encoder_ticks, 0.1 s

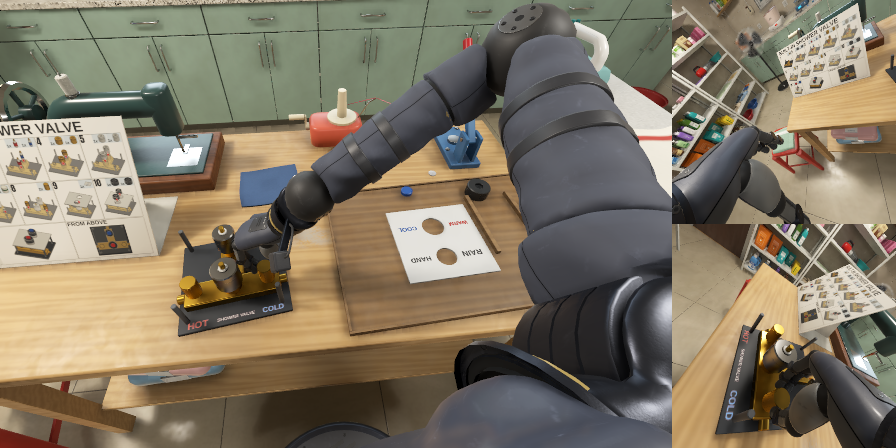R joints 106 37 -131 118 50 -28 56, 468 -78 79, 0 0 -100, 65 76 -1, 23, tips 14 25 124, 23 62 125, 6 64 126, -10 41 65, -21 39 59. L joints -38 62 86 133 86 -104 23, 291 466 313, 0 0 -100, -98 -18 0, 96, tips 15 12 123, 21 -106 124, 4 -106 125, -13 -107 122, -28 -104 102. Torso joints 646. Base. Head -30 50. Camera 117 -38 593, 56 -32 -77, -50 -87 0
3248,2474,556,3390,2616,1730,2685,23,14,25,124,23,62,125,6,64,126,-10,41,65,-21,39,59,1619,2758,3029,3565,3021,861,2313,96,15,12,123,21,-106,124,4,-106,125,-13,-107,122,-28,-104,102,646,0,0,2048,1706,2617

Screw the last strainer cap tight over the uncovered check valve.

3161,2482,663,3434,2504,1498,2932,6,19,64,108,21,46,119,6,47,117,-10,41,63,-21,39,57,1619,2757,3027,3564,3020,863,2310,96,15,12,123,21,-106,124,4,-106,125,-13,-107,122,-28,-104,102,646,0,0,2048,1706,2617
